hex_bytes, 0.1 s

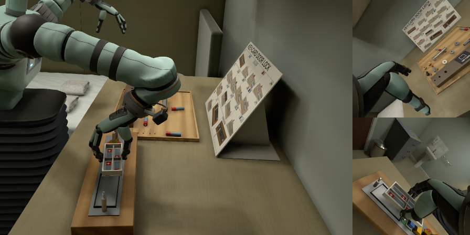R -120 383 624, -1 100 1, -99 -1 -11, 35, tips 12 15 104, 20 62 105, 6 63 105. L -246 243 1329, 0 100 0, -99 0 -12, 81, tips 13 10 103, 18 -89 104, 3 -90 105. Base. Camera 1327, 2 41 91, 100 -5 0

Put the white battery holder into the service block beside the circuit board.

8508218CA7F1802835BF2800800800800800800800800800800800800800800800000800800800800800800800800800800800800
